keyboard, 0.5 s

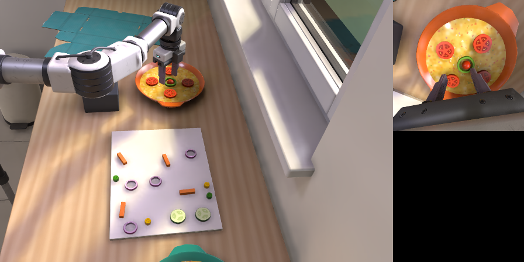R -25 747 986, 0 100 -1, 60 1 80, 54. Base. Camera 815, 7 71 70, 100 -10 0

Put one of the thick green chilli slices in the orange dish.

> a30 r8 s107 x27
